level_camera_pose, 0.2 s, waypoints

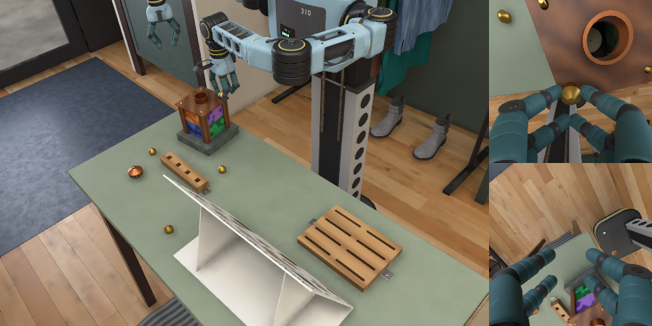R -333 645 1351, 0 100 0, 98 0 20, 34, tips 18 -25 132, 19 26 131, -19 25 131, -19 -25 131. L -129 731 1136, 2 100 1, -54 0 84, 17, tips 19 17 130, 19 -16 131, -19 -6 127, -19 6 127. Base. Camera 895, -6 67 74, 100 10 0
R417661588500600500598500520034t500500500i500500500m500500500r500500500 L468683534502600501446500584017t500500500i500500500m500500500r500500500 B500500500

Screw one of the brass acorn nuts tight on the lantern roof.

L469683532502600500498500600004t500486495i500522491m500509496r500491496
